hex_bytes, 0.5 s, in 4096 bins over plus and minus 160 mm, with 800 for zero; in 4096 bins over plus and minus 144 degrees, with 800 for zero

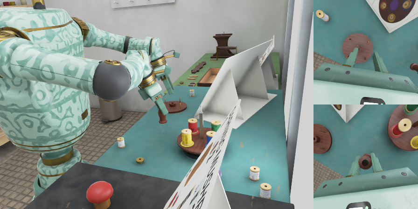R -13 375 884, 35 93 13, 33 1 -94, 29. L 29 371 1095, 32 95 -4, -11 0 -99, 44. Base. Camera 472, -3 37 93, 100 9 0

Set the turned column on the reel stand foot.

AC6B815217EF803832BE580080080080080080098C800800800
